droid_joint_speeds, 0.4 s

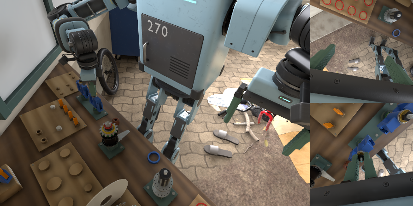R joints 61 43 -71 125 65 -99 116, 323 -169 944, 1 0 -100, -65 -76 -1, 12. L joints -10 107 27 126 109 -88 42, 307 380 1149, 0 0 -100, 0 -100 0, 110. Torso joints 519. Base. Camera 626 336 1427, -60 -40 -69, -62 78 8

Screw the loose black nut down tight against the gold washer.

[-0.14, -0.04, 0.16, 0.00, -0.06, -0.10, 1.05, 0.75, 0.00, 0.00, 0.00, 0.00, 0.00, 0.00, 0.00, 0.00, 0.000, 0.000, 0.000, 0.000]
